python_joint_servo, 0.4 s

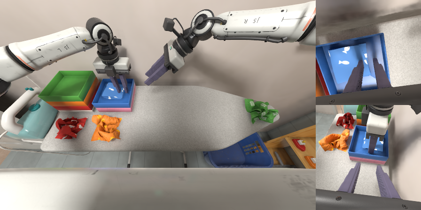R joints 106 27 -111 87 -42 46 129, 505 41 1031, -1 68 -74, 100 0 -1, 44. L joints 85 35 -83 88 -94 94 -130, 512 179 947, 0 0 -100, -4 -100 0, 27. Torso joints 383. Base. Head 0 55. Camera 142 0 1341, 57 0 -82, 0 -100 0
right.servo_j([1.851, 0.474, -1.931, 1.520, -0.734, 0.802, 2.260])
right.gripper.move(0.044)
left.servo_j([1.485, 0.617, -1.452, 1.542, -1.646, 1.636, -2.262])
left.gripper.move(0.027)
torso.move(0.383)
base.move(0.000, 0.000, 0.000)
head.move(0.001, 0.959)

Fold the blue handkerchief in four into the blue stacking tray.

left.servo_j([1.508, 0.622, -1.436, 1.532, -1.621, 1.670, -2.186])
left.gripper.move(0.032)
head.move(-0.001, 0.958)
